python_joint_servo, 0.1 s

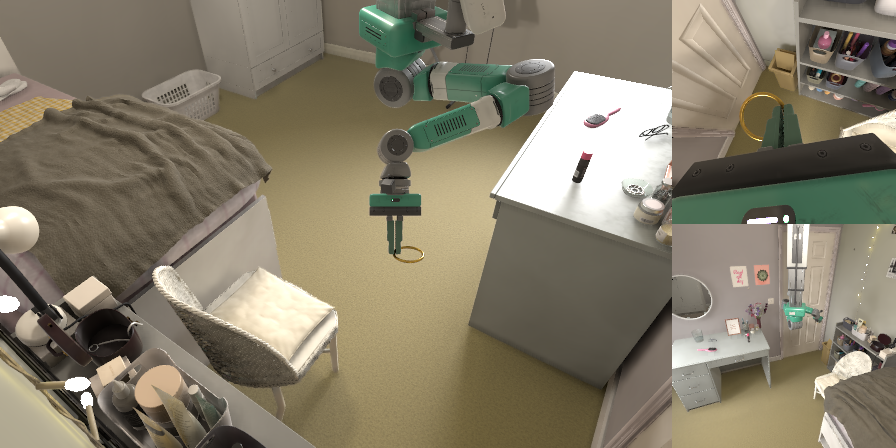R joints -29 103 95 132 -53 -69 95, 417 -276 1038, 58 -33 -74, -49 -87 0, 3. Torso joints 285. Base. Camera 979 -666 1739, -67 30 -68, 45 89 -5
arm.servo_j([-0.505, 1.793, 1.658, 2.306, -0.930, -1.208, 1.651])
arm.gripper.move(0.003)
torso.move(0.285)
base.move(0.000, 0.000, 0.000)

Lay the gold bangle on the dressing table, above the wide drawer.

arm.servo_j([-0.504, 1.793, 1.659, 2.307, -0.927, -1.210, 1.650])
arm.gripper.move(0.000)
base.move(-0.027, 0.050, 0.131)
